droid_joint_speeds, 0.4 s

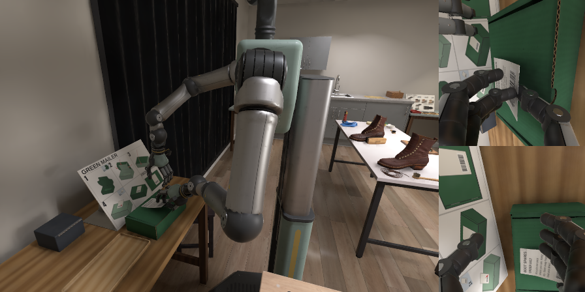R joints 75 26 -107 90 -64 -19 -13, 512 -131 137, 10 -2 -100, -96 25 -10, 76, tips 0 -48 145, 23 46 147, 0 46 146, -23 46 147. L joints 3 28 -69 103 31 -36 22, 435 2 102, 71 -34 -61, -55 27 -79, 0, tips 0 12 146, 23 -20 147, 0 -1 141, -23 -20 147. Torso joints 922. Base. Camera 115 808 688, 9 -93 -36, -99 -11 1

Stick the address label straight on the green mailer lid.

[-0.03, -0.22, 0.03, -0.24, -0.02, 0.04, 0.02, 0.40, 0.000, 0.000, 0.000, 0.000, 0.000, 0.000, 0.000, 0.000, 0.000, 0.000, 0.000, 0.000, -0.02, -0.02, -0.01, -0.01, 0.04, 0.00, -0.02, 1.00, 0.000, 0.000, 0.000, 0.000, 0.000, 0.000, 0.000, 0.000, 0.000, 0.000, 0.000, 0.000, 0.000, 0.000, 0.000, 0.000]
